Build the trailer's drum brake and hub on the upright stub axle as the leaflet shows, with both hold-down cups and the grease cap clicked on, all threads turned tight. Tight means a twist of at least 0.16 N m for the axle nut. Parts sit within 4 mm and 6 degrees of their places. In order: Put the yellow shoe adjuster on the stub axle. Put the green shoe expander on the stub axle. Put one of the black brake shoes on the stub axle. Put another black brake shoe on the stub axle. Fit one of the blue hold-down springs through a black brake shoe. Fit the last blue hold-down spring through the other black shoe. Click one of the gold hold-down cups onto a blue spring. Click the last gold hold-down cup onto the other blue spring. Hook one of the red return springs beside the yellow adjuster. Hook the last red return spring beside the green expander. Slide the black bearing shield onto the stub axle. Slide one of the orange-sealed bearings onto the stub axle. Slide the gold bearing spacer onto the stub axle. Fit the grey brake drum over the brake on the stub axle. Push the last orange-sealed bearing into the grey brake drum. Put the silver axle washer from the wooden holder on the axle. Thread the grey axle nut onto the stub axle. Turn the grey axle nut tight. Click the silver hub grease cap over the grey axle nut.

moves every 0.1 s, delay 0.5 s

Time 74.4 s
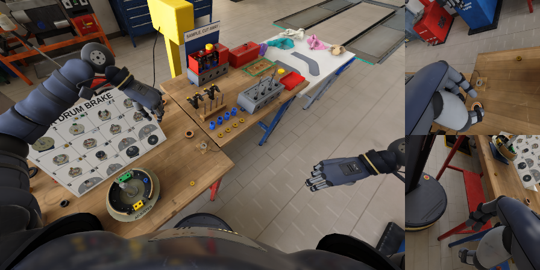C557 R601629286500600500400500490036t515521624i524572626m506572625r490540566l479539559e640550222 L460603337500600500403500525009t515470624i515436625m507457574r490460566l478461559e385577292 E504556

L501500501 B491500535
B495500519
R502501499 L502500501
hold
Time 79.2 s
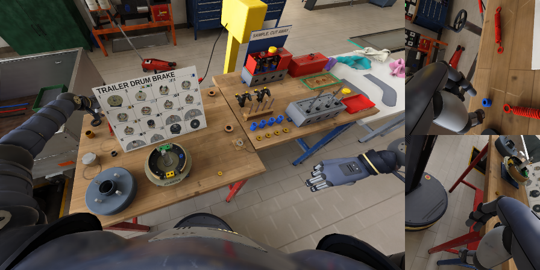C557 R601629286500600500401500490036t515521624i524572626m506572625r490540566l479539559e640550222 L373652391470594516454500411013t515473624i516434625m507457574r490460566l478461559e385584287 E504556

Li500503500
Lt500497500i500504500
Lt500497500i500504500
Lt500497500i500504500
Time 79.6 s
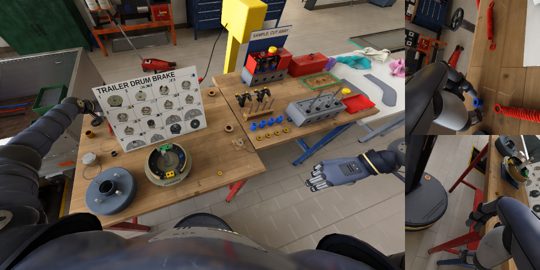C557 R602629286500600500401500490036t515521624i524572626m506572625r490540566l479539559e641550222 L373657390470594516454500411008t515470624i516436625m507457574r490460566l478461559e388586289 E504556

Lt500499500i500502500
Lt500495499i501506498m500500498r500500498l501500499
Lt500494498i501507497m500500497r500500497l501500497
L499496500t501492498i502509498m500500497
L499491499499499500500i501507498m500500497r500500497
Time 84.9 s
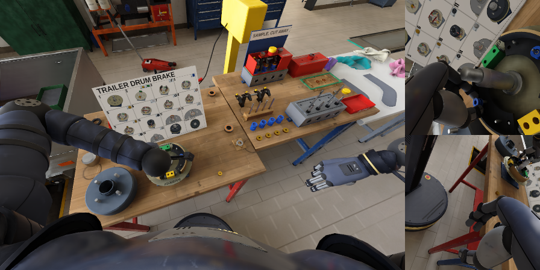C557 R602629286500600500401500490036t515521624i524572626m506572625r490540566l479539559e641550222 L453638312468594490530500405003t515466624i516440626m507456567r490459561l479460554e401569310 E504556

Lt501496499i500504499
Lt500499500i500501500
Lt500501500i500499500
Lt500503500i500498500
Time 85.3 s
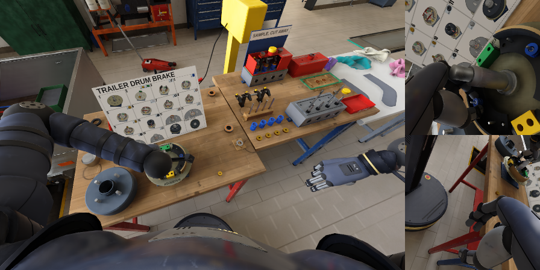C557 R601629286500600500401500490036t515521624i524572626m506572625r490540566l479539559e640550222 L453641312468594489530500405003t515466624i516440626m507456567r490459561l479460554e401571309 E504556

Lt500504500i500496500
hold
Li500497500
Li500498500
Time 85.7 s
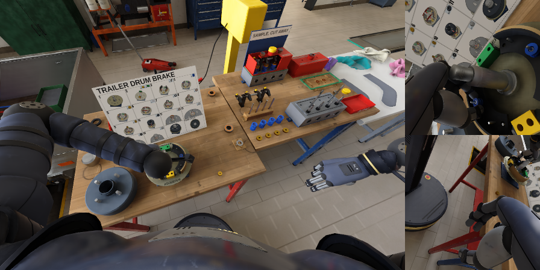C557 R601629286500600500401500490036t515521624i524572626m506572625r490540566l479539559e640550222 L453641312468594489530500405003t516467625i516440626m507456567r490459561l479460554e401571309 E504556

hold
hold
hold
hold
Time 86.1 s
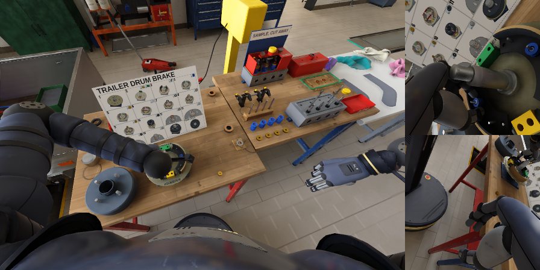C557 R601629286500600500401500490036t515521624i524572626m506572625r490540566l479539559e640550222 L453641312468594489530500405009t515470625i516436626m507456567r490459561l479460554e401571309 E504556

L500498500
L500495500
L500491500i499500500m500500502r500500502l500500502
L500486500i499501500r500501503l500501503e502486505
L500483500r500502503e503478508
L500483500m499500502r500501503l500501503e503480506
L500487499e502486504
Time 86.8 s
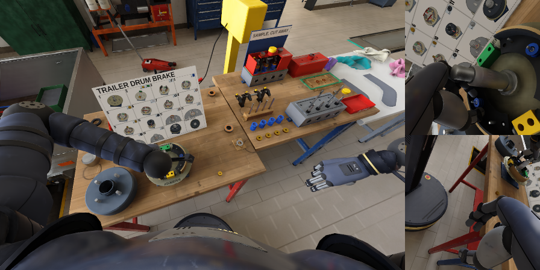C557 R601629286500600500401500490036t515521624i524572626m506572625r490540566l479539559e640550222 L453640312468594489530500405010t515471625i516435626m507456567r490459561l479460554e401571309 E504556

L500493499m500500502
Lm500500502r500500501
Lm500500502
Lm500500502
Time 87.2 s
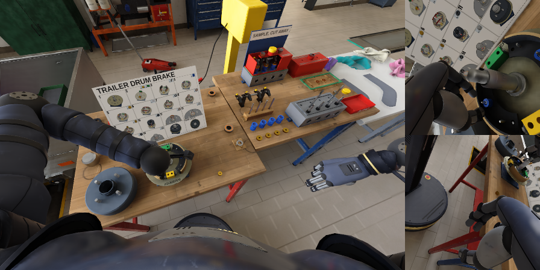C557 R602629286500600500401500490036t515521624i524572626m506572625r490540566l479539559e640550222 L453634312468594490530500405010t515471625i515436626m507456569r490460564l479461557e402565311 E504556

Lm500500502
Lt499506501i499492501
Lt499520502i499477501
Lt500533500i500465499m500500501
Lt501535498i501467497
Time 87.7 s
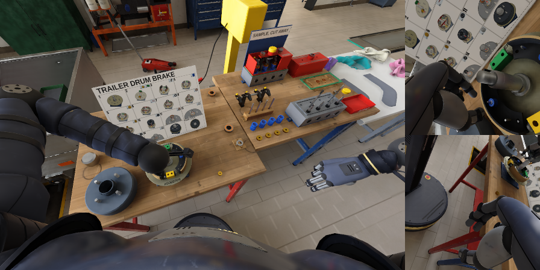C557 R602629286500600500401500490036t515521624i524572626m506572625r490540566l479539559e641550222 L453631312468594489530500405009t515471625i515436626m506457572r490460566l479461559e402561312 E504556

Lt501525496i501479496
hold
hold
hold
hold
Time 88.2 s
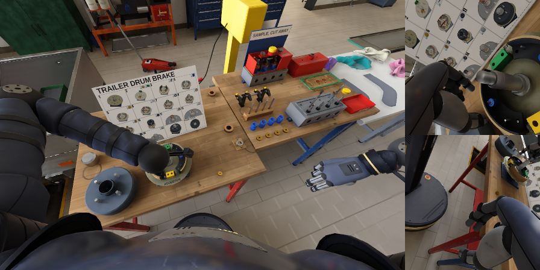C557 R601629286500600500401500490036t515521624i524572626m506572625r490540566l479539559e640550222 L453631312468594489530500405037t514488627i514415627m506457574r490460566l479461559e402562312 E504556

hold
L500498502499505499500t500488502i500512502
L500496506498510499500t500484501i500518498
L502496516495516499500t500483497i500517496
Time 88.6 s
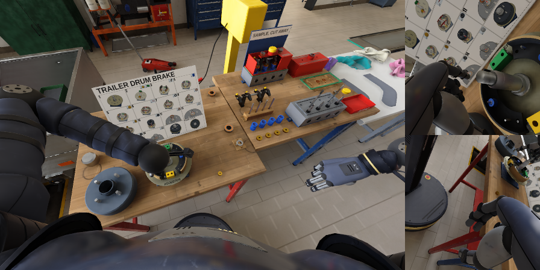C557 R601629286500600500401500490036t515521624i524572626m506572625r490540566l479539559e640550222 L453631312468594489530500405072t515512623i515394623m506457574r490460566l479461559e402562312 E504556

L505496527490521500500t500488492i500513488
L508498536487524502500t500487484i501512485e492475496
L511500541486526503500t500490486i501511488
L516502541487527504500t501488490i501510494
L520503539489527504500t501490496
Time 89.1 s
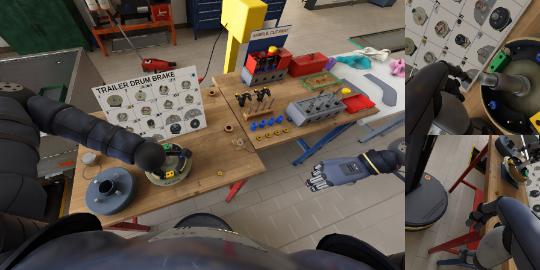C557 R601629286500600500401500490036t515521624i524572626m506572625r490540566l479539559e640550222 L453630314467594490520497402052t516500624i515409624m506457574r490460566l479461559e400559311 E504556

L524504532491528502500t500497498i500501499m500500499
L528505523494528498500t500499499i500503500m499500500e514496509
L532506510497526493500t500499500e510500506
L535506499498524489500m500500501
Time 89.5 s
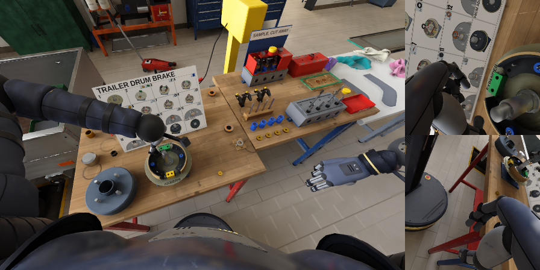C557 R602629286500600500401500490036t515521624i524572626m506572625r490540566l479539559e641550222 L457629330459590486484477404029t516485609i516424608m506457574r490460566l479461559e397550309 E504556

L537507490498523486500t500496500i500502500
L537508483498522484500t500498499i500503499m501500499
L537509478496522483500t500498500i500501500m500499500
L537511474495522484500i500502499m500500499e502512501
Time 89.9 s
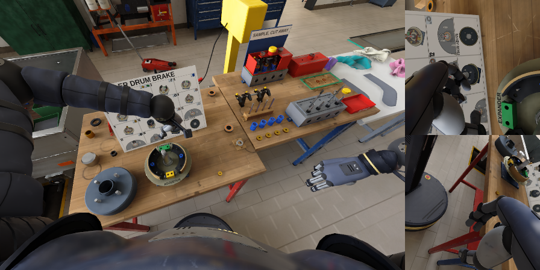C557 R601629286500600500401500490036t515521624i524572626m506572625r490540566l479539559e640550222 L469631343454589493447467422021t516479606i517429608m506457574r490460566l479461559e404547314 E504556

L537513471494523486500t501499500i500499500m500500501e510511505
L537514469492524487500e516509508
L536516468491524490500e525506512
L535518468492525493500
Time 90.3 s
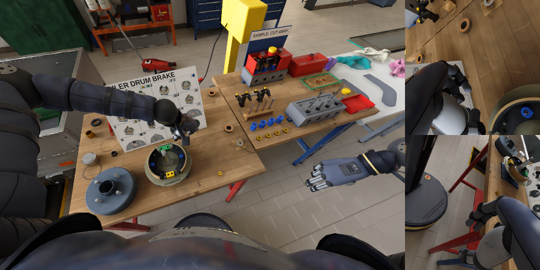C557 R601629286500600500401500490036t515521624i524572626m506572625r490540566l479539559e640550222 L485635338473596503418479446016t516475606i517432607m506457574r490460566l479461559e405551315 E504556

L533520469492526495500
L531521471493527497500
L527520474494528499500
L521518478494526500500
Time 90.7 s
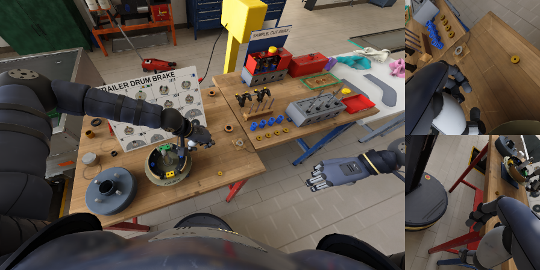C557 R602629286500600500401500490036t515521624i524572626m506572625r490540566l479539559e641550222 L503641326493600498402493480015t517474606i517432607m506457574r490460566l479461559e409556317 E504556

L513512486495520500500
L506507494497513500500
L501504498499507500500
hold
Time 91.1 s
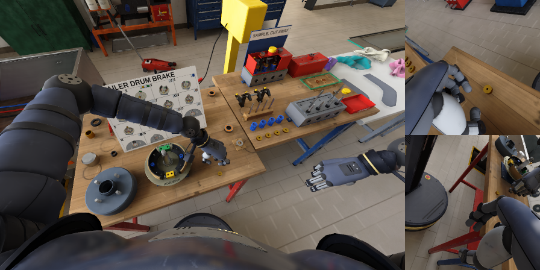C557 R601629286500600500401500490036t515521624i524572626m506572625r490540566l479539559e640550222 L517650313496599489402498520015t517474606i517432607m506457575r490460566l479461559e424562322 E504556

hold
hold
L500505501
L501510502
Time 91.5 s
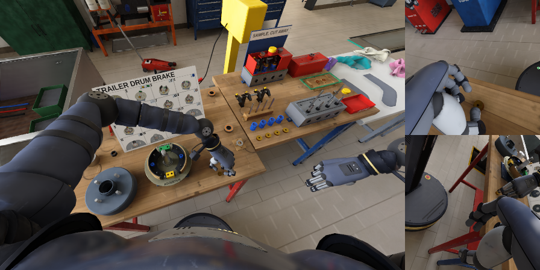C557 R601629286500600500401500490036t515521624i524572626m506572625r490540566l479539559e640550222 L522654307492598484411500545015t517474606i517432607m506457575r490460566l479461559e434574321 E504556

L501513501
L500514500t500496500i500504500
L499512500i500505500
L500508500t500496500
Lt500497500i500505500
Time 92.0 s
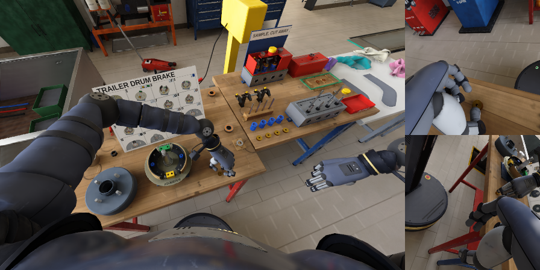C557 R601629286500600500401500490036t515521624i524572626m506572625r490540566l479539559e640550222 L522655307492598484411500546015t517474606i517432607m506457575r490460566l479461559e434575321 E504556

Li501505500
hold
Lt500498500i501505500
Lt500500499i500501499m500500499
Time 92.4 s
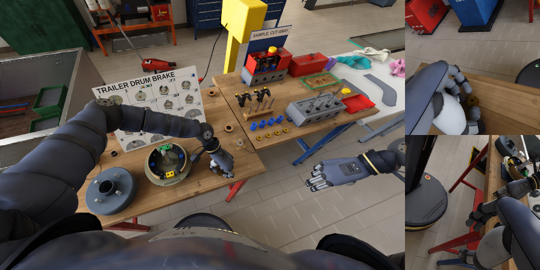C557 R601629286500600500401500490036t515521624i524572626m506572625r490540566l479539559e640550222 L522661308492598484411500546011t517472606i517434608m506457575r490460566l479461559e436579320 E504556

L499501500t500498498i500503498m500500497r500499498l500499499
L499500500t501495498i501504497r500500497l501500497e500497501
L499496500m500500497l501499497e500494502
L499491500500501500500t500496499i501505498m500500497r500500497
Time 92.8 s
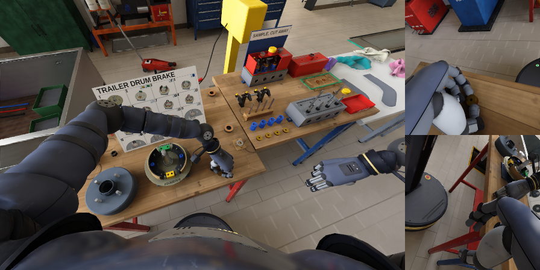C557 R601629286500600500401500490036t515521624i524572626m506572625r490540566l479539559e640550222 L522662308492598484411500546006t518469606i518439608m506457575r490460566l479461559e436580320 E504556

L495485501500505500500t499498500i500504499m500500497r500500497l501500498
L489481503500509500500t499499500i500503499m500500497l500500498
L478477506500514500500m500500497r499499498
L467475509500518500500l500499499
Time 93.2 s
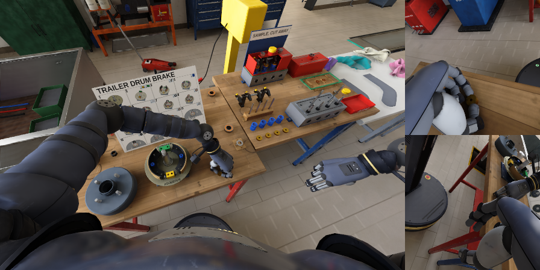C557 R601629286500600500401500490036t515521624i524572626m506572625r490540566l479539559e640550222 L522662308492598484411500546005t518469605i518440607m507456572r490459564l479461558e436579320 E504556

L461474512499520500500l500499499e481483501
L459476512499521501500t500498499i501504498m500499499r500499499e484482501
L458477513500521501500i501505498m500499498r500499498l500499499e482483499
L457478514500521500500t500497498i501506497l500499498e482483498
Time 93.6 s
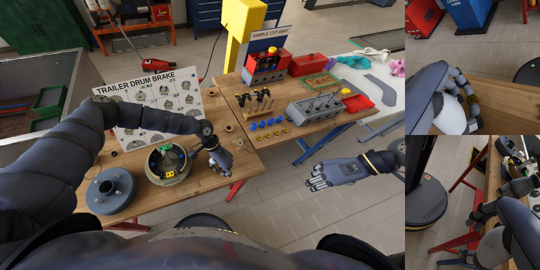C557 R601629286500600500401500490036t515521624i524572626m506572625r490540566l479539559e640550222 L519656308491599485415500552005t518468606i518439608m507456569r491460561l479460555e434576321 E504556

L458483514499521500500t500496498m500500497r500499498e486486498
L461489512499520501500i501506497m500500498r500499498e489489498
L471498509500516501500l500500499
L484506505500512501500
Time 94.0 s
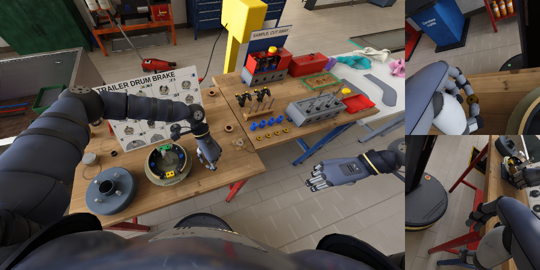C557 R602629286500600500401500490036t515521624i524572626m506572625r490540566l479539559e641550222 L503645313487598488433500574005t518468606i518439608m507456567r490459559l479459554e426569321 E504556

L493507502t500497498
Lt499499499i500504498
Li500503498m500500501r500500501l501500501
L500500500500501500500m500500502r500500502l501501502
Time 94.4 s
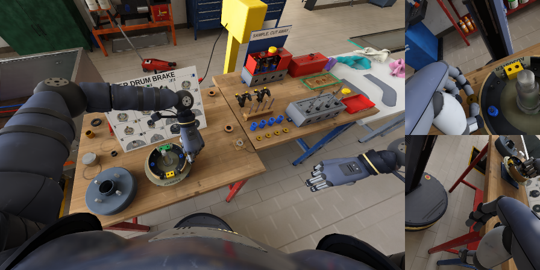C557 R602629286500600500401500490036t515521624i524572626m506572625r490540566l479539559e641550222 L485638319485599493459500591005t518468606i518440608m507455564r490458557l478458552e419563320 E504556

Lm500500503r500501502
L500500500500500500500
hold
L501500499
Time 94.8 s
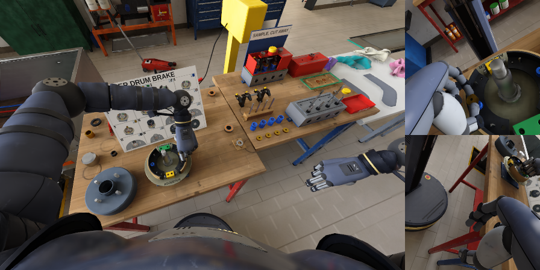C557 R601629286500600500401500490036t515521624i524572626m506572625r490540566l479539559e640550222 L481639321483598494469500595005t518468606i518440608m507455563r490457556l478458551e418563320 E504556

L501501499
L501504499
L500506500
L500506500
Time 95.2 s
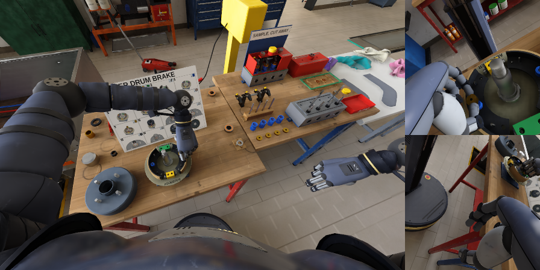C557 R601629286500600500401500490036t515521624i524572626m506572625r490540566l479539559e640550222 L481639321483598495470500595005t518468606i518439608m507455566r490458559l479459553e419563320 E504556

L499507500i501504499r500500501l500500501
Li501504499
L499503500t500498499i501505498m500500499r500499499l500500499
Lt500498499i500504498m500500498l500499498
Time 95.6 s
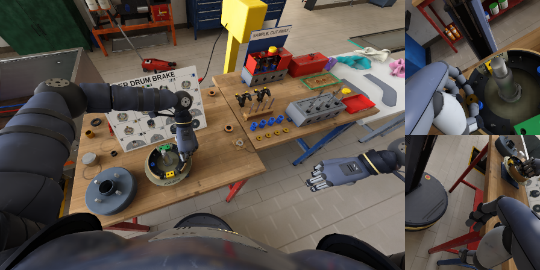C557 R601629286500600500401500490036t515521624i524572626m506572625r490540566l479539559e640550222 L481640320483598494470500595005t518468606i518439608m507455566r490458559l479459553e419564320 E504556

Lt500499500i500503499m500500499l500500499
hold
L500497500t500499499m500500501r500501501l501500501
L500494500m500501502l501500501
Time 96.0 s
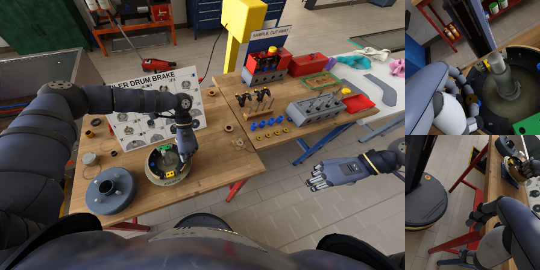C557 R602629286500600500401500490036t515521624i524572626m506572625r490540566l479539559e640550222 L481642320483598494470500595005t517468606i518440608m507455566r490458559l478459554e420565320 E504556

L500492500
L500492500
hold
hold
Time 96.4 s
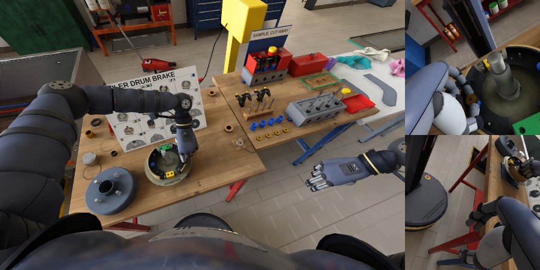C557 R601629286500600500401500490036t515521624i524572626m506572625r490540566l479539559e640550222 L481642321483598494470500595005t518468607i518440608m507455565r490458558l478459553e420565320 E504556

L500500500
hold
L500500499500500499500
L500500499499500494500
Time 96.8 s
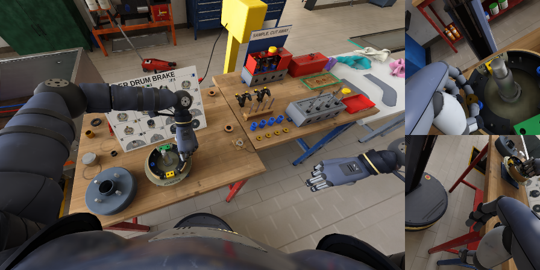C557 R601629286500600500401500490036t515521624i524572626m506572625r490540566l479539559e640550222 L481639321483598495470500595005t518468606i518440608m507456567r490459559l479459553e419564320 E504556

L499500500498500490500
L498500500498500488500e485503493
L499500499498500488500
L500500500499500493500
L500500500
